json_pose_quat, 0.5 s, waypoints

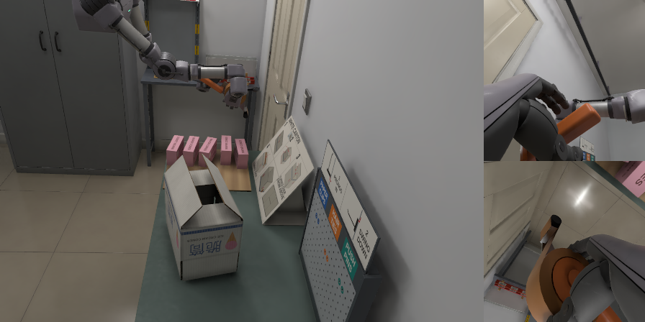R 588 15 1093, 1 100 -1, -15 -1 -99, 96, tips 15 -8 123, 27 118 119, 5 110 125, -16 106 122, -38 96 106. L 449 29 1140, -2 -100 1, -49 0 -87, 60, tips 14 -9 124, 24 -84 125, 5 -85 125, -14 -85 122, -36 -85 110. Base. Camera 519 -1721 1803, 6 84 -53, 100 -2 8
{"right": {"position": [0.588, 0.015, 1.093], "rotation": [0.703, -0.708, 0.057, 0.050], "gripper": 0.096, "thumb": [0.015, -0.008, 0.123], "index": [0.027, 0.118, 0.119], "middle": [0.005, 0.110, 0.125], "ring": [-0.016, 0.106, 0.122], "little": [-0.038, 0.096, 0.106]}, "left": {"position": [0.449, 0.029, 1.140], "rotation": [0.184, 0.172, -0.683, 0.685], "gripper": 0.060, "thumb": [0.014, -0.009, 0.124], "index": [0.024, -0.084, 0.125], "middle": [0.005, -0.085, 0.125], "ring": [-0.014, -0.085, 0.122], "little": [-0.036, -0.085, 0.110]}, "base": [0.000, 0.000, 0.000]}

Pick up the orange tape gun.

{"right": {"position": [0.588, 0.016, 1.093], "rotation": [0.703, -0.707, 0.058, 0.051], "gripper": 0.092, "thumb": [0.014, 0.025, 0.123], "index": [0.022, 0.070, 0.129], "middle": [0.005, 0.080, 0.126], "ring": [-0.014, 0.098, 0.124]}, "left": {"position": [0.450, -0.036, 1.138], "rotation": [0.192, 0.164, -0.686, 0.682], "ring": [-0.014, -0.084, 0.122]}}
